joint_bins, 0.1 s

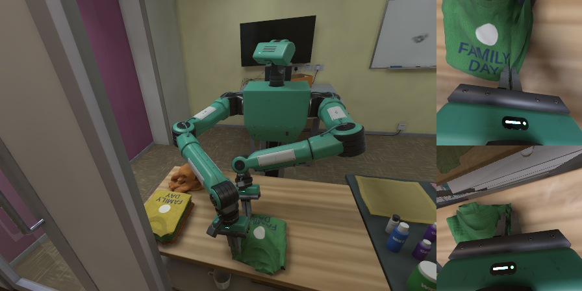R joints 88 19 -99 66 -88 66 -129, 758 -78 820, 17 18 -97, -7 -98 -19, 8. L joints 93 3 -107 89 -113 82 -93, 610 -63 821, 42 17 -89, -2 -98 -20, 4. Torso joints 542. Base. Camera 1183 34 1458, -83 -28 -48, -28 96 -7

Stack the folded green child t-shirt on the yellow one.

129 130 128 131 127 127 127 18 129 127 129 128 129 129 130 0 128 128 128 128
